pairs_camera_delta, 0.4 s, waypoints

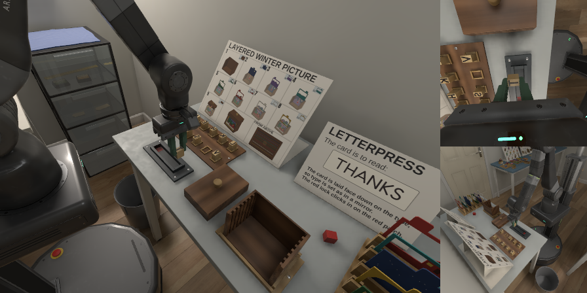R -123 7 635, -6 74 66, -74 41 -53, 23. Base. Camera 1286, 6 -75 -66

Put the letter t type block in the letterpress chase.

position x=-12 y=+6 z=-8 rotation rx=+0.0 ry=+0.1 rz=+0.0 grip=-22 | base forward=+1 left=-1 turn_left=+0.0
